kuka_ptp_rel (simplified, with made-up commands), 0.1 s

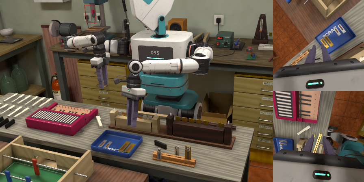R joints 108 65 -81 130 -67 103 -20, 315 -248 183, 0 0 -100, -100 1 0, 37. L joints 98 15 -88 73 -98 87 27, 601 57 145, 30 0 -95, -49 -86 -15, 24. Torso joints 309. Base. Camera 1779 690 906, -81 -41 -41, -42 91 -8

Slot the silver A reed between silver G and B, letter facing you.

R: PTP_REL {A1 0.01, A2 -0.07, A3 -0.01, A4 -0.01, A5 0.00, A6 0.00, A7 0.05}
L: PTP_REL {A1 -0.33, A2 1.02, A3 0.52, A4 -1.70, A5 0.70, A6 0.81, A7 7.22}
